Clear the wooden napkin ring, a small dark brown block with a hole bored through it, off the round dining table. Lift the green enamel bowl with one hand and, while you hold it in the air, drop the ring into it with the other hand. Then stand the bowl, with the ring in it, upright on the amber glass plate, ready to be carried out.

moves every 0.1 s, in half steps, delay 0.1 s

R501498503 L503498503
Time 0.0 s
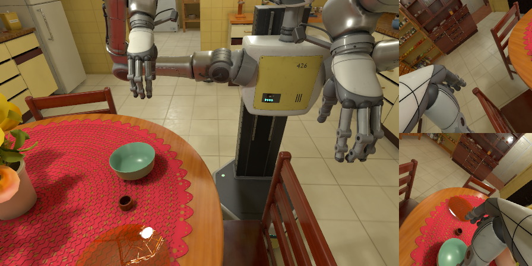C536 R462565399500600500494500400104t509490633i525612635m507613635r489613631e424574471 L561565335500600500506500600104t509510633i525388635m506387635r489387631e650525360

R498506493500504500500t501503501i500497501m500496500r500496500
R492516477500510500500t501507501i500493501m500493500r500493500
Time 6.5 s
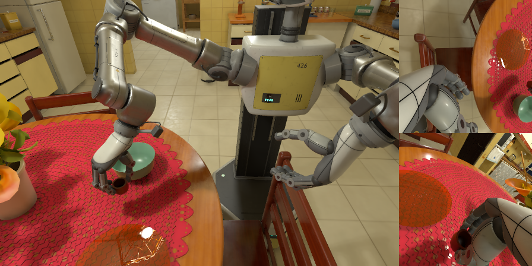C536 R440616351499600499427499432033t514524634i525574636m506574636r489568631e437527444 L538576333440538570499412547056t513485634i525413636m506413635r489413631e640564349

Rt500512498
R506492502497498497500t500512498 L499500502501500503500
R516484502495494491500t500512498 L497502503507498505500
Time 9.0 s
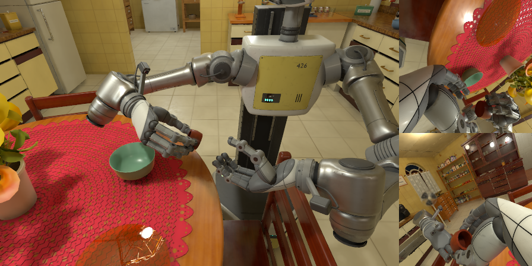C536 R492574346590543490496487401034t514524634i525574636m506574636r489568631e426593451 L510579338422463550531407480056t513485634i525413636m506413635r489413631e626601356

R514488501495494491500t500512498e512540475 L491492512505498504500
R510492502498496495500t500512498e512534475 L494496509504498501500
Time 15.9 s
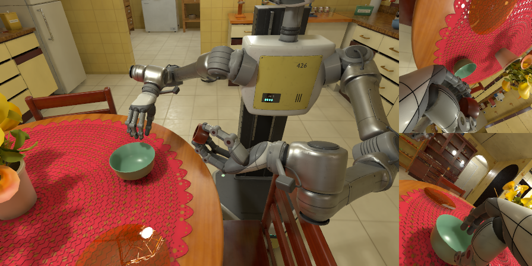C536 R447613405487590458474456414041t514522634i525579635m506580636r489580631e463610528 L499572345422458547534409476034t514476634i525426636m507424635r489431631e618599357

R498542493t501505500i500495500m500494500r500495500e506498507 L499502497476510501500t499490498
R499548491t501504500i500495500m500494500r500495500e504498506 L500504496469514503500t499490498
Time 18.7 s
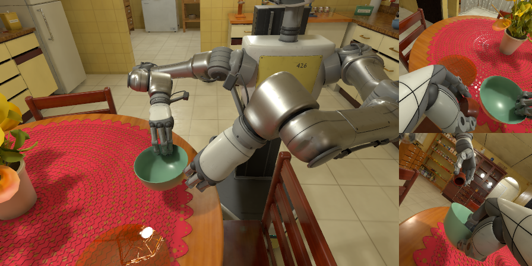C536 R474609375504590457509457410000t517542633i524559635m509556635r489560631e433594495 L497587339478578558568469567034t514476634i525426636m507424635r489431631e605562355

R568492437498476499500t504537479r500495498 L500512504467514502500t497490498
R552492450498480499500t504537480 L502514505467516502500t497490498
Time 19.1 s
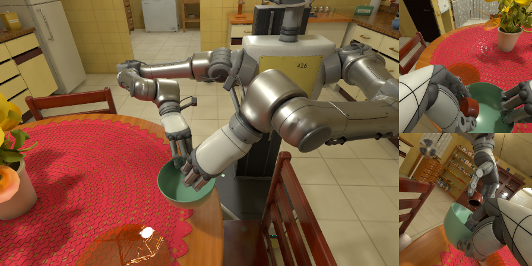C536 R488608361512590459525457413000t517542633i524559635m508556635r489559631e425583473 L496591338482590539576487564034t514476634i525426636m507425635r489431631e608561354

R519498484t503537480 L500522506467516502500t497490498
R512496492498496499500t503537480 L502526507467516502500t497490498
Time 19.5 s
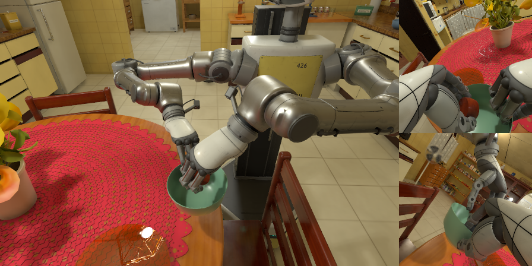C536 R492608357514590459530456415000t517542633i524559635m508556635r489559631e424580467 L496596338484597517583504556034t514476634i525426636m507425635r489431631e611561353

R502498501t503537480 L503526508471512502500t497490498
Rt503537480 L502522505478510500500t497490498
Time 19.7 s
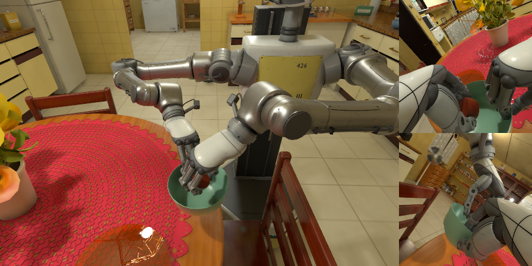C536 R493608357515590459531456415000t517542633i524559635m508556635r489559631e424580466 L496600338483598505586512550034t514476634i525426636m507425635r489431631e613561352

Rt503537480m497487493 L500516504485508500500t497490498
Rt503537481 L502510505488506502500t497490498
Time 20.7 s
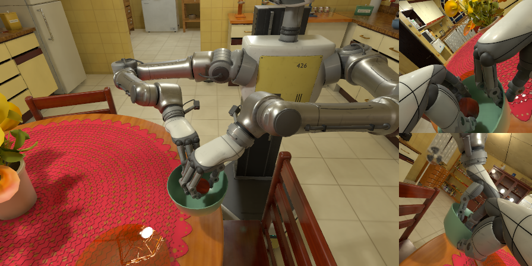C536 R492608356515590459531456416000t517542633i524559635m506556635r489559631e424580466 L496605338483598492589519542034t514476634i525427636m507425635r489431631e615561352

Rt502537480 L502494501t500501500i500499500m500499500
Rt502537480 L501492503r500499500
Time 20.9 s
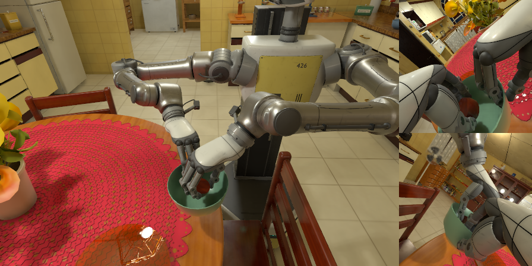C536 R492608356515590459531456416000t517542633i524559635m507556635r489559631e424580466 L496604338482598491589520541035t514476634i525427636m507425635r489431631e615561352

Rt502537480m497488493 L503490503i500499500m500499500r500498500
Rt502537481 L503474503t500501500i500499500m500499500
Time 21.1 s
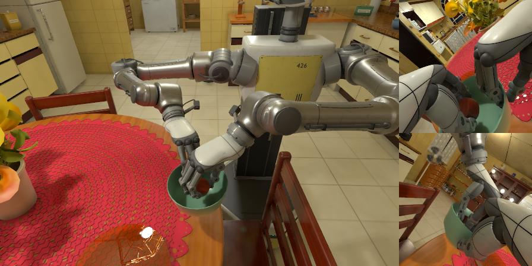C536 R492608356515590459531456416000t517542633i524559635m509556635r489559631e424580466 L496604338482598491589520541037t514478634i525425636m507424635r489431631e615561352

Rt502537481 L504452501t500503500i500497500m500497500r500496500
Rt501537480 L511426504t499504500i500496500m500496500
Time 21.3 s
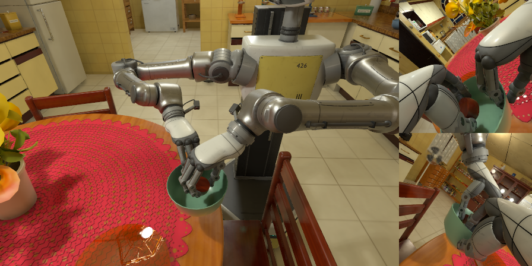C536 R492608356515590459531456416000t517542633i524559635m505556635r489559631e424580466 L496602338482598491589520541038t514478634i525425636m507423635r489430631e615559352

R500496500t501537480 L523410507t500502500i500496500m500497500r500495500e510462502
R487498489498506499500t501537480 L549418513t500499500i500497500r500493500
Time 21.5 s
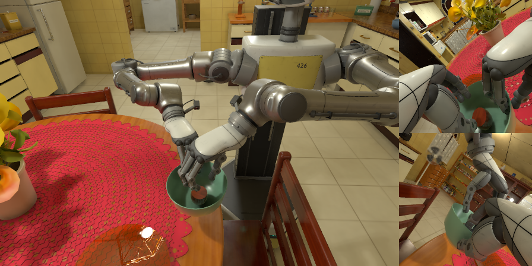C536 R492608356515590459531456416000t517542633i524559635m504556635r489558631e424580466 L497595338482598491589520541042t514480634i525423636m507421635r489427631e615555352

R470500473498512499500t501537480 L572436518r500493501
R449502454500518500500t501537480 L591458521
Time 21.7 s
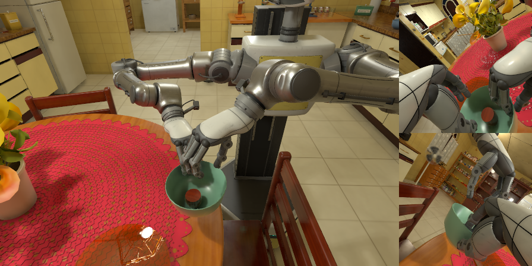C536 R491608355514590458529456415000t517542633i524559635m504556635r489558631e424580466 L501586339482598491589520541044t513480634i525420636m507419635r489424631e619551352

R432504439499522502500t501537480 L601474523
R424506431499524502500t500537480 L604482524
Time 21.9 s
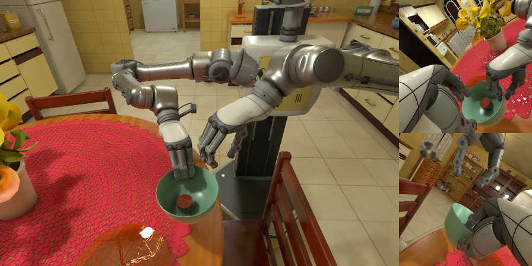C536 R486609351512590458524456413000t517542633i524559635m504556635r489558631e424580464 L510581341482598490589521541044t514479634i525420636m507419635r489420631e628549351

R423504433500526500500t500536480 L602484525
R423504433498526499500t500536480i496475487 L602486525
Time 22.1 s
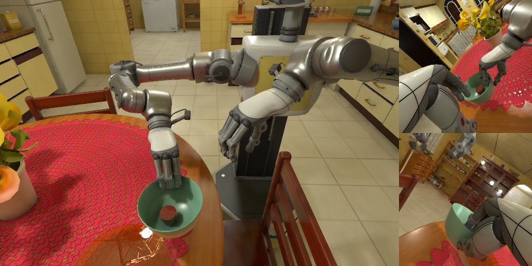C536 R478610343508590457516456412000t517542633i524559635m504556635r489558631e424581461 L521579344482598490589521541043t514479634i525420636m507419635r489419632e639547351

R423506433497526501500t500536480 L602486525
R426516436499526502500t500536481i496476487 L588486522
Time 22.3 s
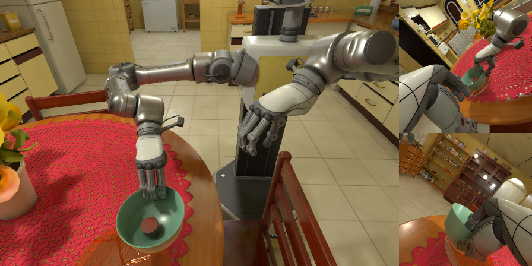C536 R469611336505590457508456410000t517542633i524559635m504556635r489558631e424582457 L532578346482598490589521541043t514479634i525420636m507419635r489419632e649547352

R433526441499524502500t500537481i495477488 L570490519
R450538457497520501500t499537481 L551492514
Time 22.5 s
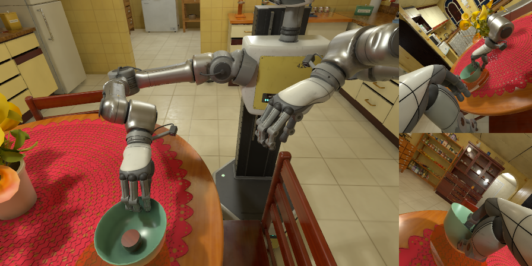C536 R461612328501590457500457410000t517541633i525558635m504556635r489559631e424585452 L541576348482598490589521541043t514479634i525420636m507419635r489419632e658546354

R471544476497514501500t499537480 L535494510
R488542491t499537480e511546489 L525496508
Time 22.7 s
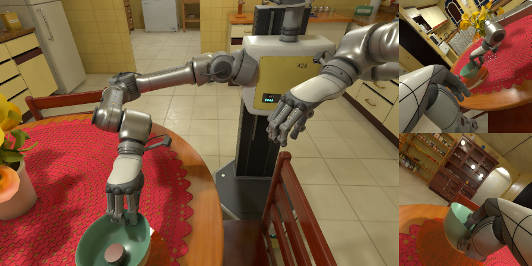C536 R455617323498590457493457410000t517541633i526558635m504556635r489559631e425589448 L547575350482598490589521541043t514479634i525420636m507419635r489419632e663546355

R497536497499504502500t499537481 L517496507
R500526500t499537481
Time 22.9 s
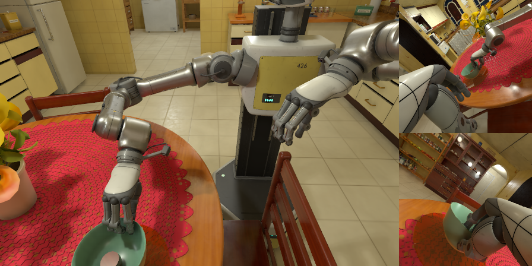C536 R453622322496590457491456410000t517541633i526558635m504556635r489559631e426593448 L549575350482598491589520541043t514479634i525420636m507419635r489419632e666546356

R502518501t499537481
R503510503t499537481
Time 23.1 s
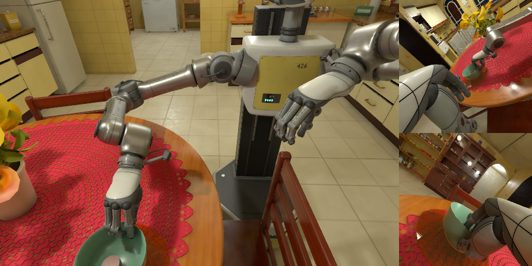C536 R453625321496590457490457411000t517541633i526558635m504556635r489559631e427596447 L550575350482598491589520541043t514479634i525420636m507419635r489419632e666546356

R501504503t499537481
Rt499537481
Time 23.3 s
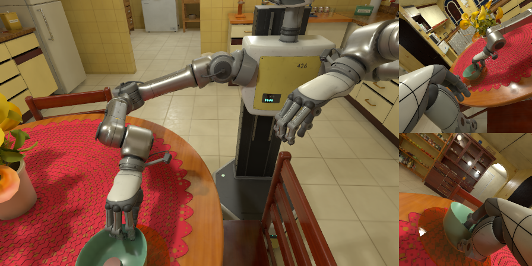C536 R453627321496590457490456411000t517541633i526558635m504556635r489559631e427597448 L550575350482598491589520541043t514479634i525420636m507419635r489419632e666546356

Rt498537481
Rt498537481
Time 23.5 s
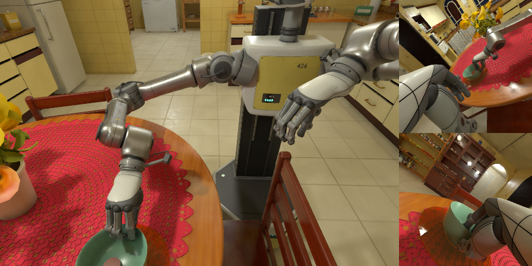C536 R453627321495590457490456411000t517541633i526558635m504556635r489559631e427597448 L550575351482598491589520541043t514479634i525420636m507419635r489419632e666546356

Rt498537481
Rt498529487i496483492m501490494r500497499
Rt499510497i498494498m501497499r500499500
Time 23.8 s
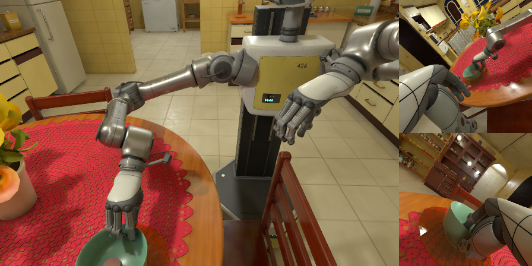C536 R453627321495590456490456411000t517541633i526558635m504556635r489559631e427597448 L550575350482598491589520541043t514479634i525420636m507419635r489419632e666546356

R503494503t500500499i499501500m500501500r500500499
R503492503t500501500i499502501r500499499
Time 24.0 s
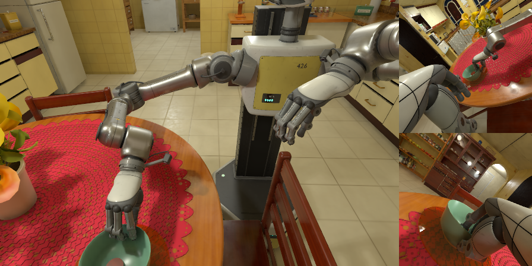C536 R453627321495590457490456411002t517539634i527557635m505556635r489561632e427597448 L550575350482598491589520541043t514479634i525420636m507419635r489419632e666546356

R503492503t500500499i500502500r500500499
R501490503m499501500r500501500
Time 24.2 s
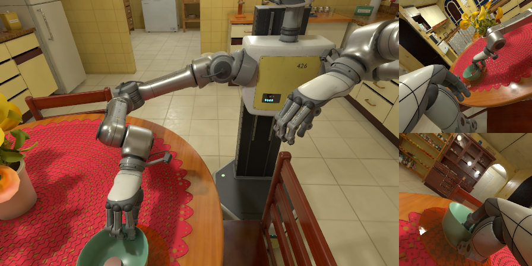C536 R453627322495590456490456411004t516538634i527559636m504557635r489560631e427597448 L550575350482598491589520541043t514479634i525420636m507419635r489419632e666546356

R501486503t500499499i499503499m499503500r500503500
R502478505t499495500i500508500m500509500r500506500
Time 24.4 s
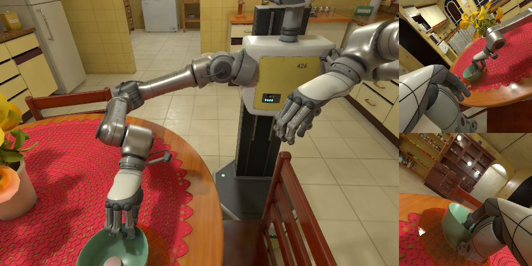C536 R453626322495590456490456411005t516537633i526560635m504558635r489561631e427597448 L550575350482598491589520541043t514479634i525420636m507419635r489419632e666546356

R503470508t498490501i499511500m500510500
R504456512t498489501i499512501m500510500r500511500
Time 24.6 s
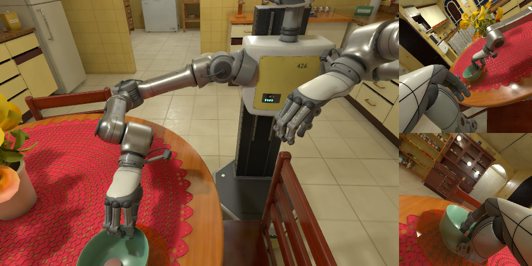C536 R453623322495590456490456411013t516535633i526565635m504563635r489565631e427595448 L550575350482598491589520541043t514479634i525420636m507419635r489419632e666546356

R504442517t498489500i499511500m501511500r500508500
R504428523t498490500i500510500m501512500r500512500e492458510
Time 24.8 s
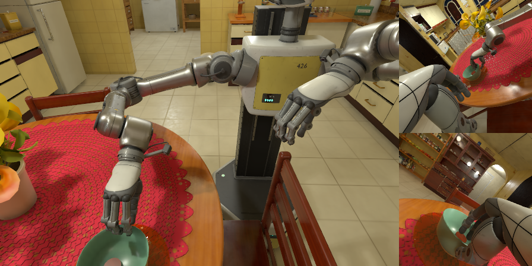C536 R453619323495590456490456411027t515527634i525572636m504569635r488570631e426592448 L550575350482598491589520541043t514479634i525420636m507419635r489419632e666546356

R505422532t499491500i500510500m501512500
R506422543t499495500m502509500r500510500
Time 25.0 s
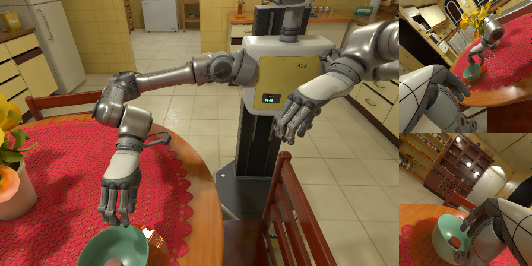C536 R453611326495590456490456411040t514521634i525579635m505577635r489577631e425588450 L550575350482598491589520541043t514479634i525420636m507419635r489419632e666546356

R507426548r500506500
R508438546
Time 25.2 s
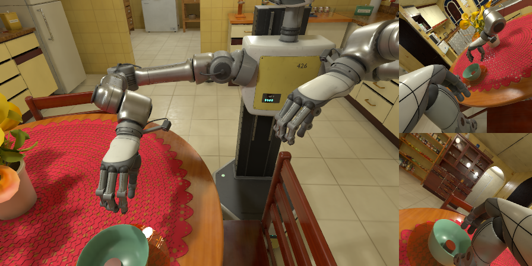C536 R454603330495590456490456411049t513518634i525583636m506583635r488582631e424581453 L550575350482598491589520541043t514479634i525420636m507419635r489419632e666546356

R507454537
R506466528 L502500501
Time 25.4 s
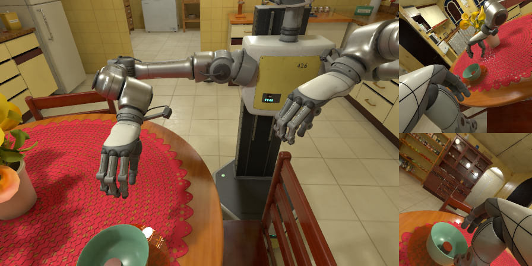C536 R454597335495590456490456411050t513518634i525584636m507584635r488584631e424575457 L550575351482598491589520541043t514479634i525420636m507419635r489419632e666546356

R505476521
R502484516
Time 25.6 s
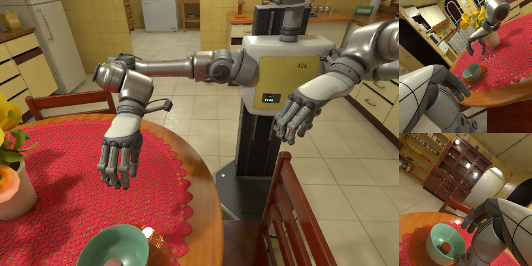C536 R455594337495590456490456411050t513518634i525584636m507584635r488584631e424574460 L550575350482598491589520541043t514479634i525420636m507419635r489419632e666546356

R503488510
hold
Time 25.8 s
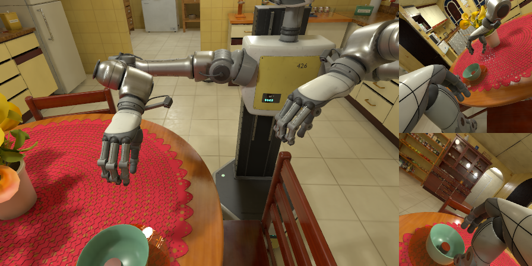C536 R455593339495590456490456411050t513518634i525584636m507584635r488584631e424574461 L550575350482598491589520541043t514479634i525420636m507419635r489419632e666547356

R501496503
hold
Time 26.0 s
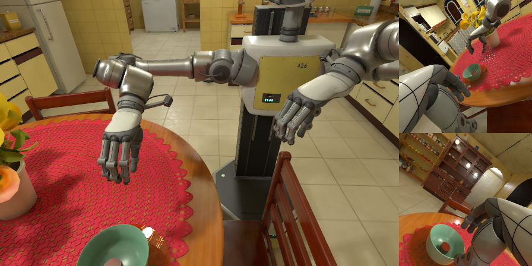C536 R455592339495590456490456411050t513518634i525584636m507584635r488584631e424573461 L550575350482598491589520541043t514479634i525420636m507419635r489419632e666547356

hold
hold
